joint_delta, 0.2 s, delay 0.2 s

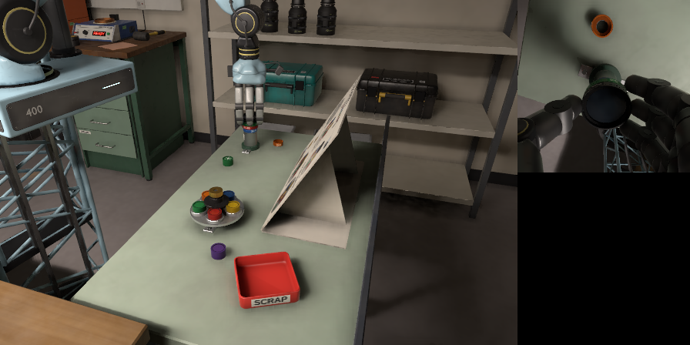R joints -91 46 -40 115 50 37 78, 358 504 114, 0 -1 -100, 50 -87 1, 54, tips 0 -37 176, 30 32 177, 0 41 178, -30 32 178. Torso joints 629. Camera 960 -489 553, -44 76 -49, 87 50 -1

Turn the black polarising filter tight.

R441546414497583558876485t500505499i500500500m500493499r500499500
